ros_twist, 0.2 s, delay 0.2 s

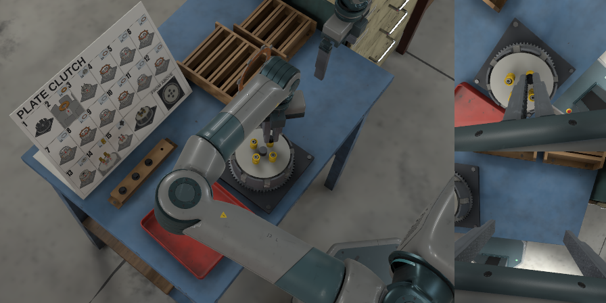R 511 -245 979, 0 0 -100, 0 -100 0, 128. L 522 -5 893, 0 0 -100, -68 -74 0, 11. Camera 191 574 2140, 28 -34 -90, -77 -63 0

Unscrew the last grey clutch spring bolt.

right_twist: {linear: {x: 0.000, y: 0.000, z: 0.000}, angular: {x: 0.00, y: 0.00, z: 0.00}}
right_gripper: {position: 0.128}
left_twist: {linear: {x: 0.000, y: 0.000, z: 0.000}, angular: {x: 0.00, y: 0.00, z: 1.99}}
left_gripper: {position: 0.008}
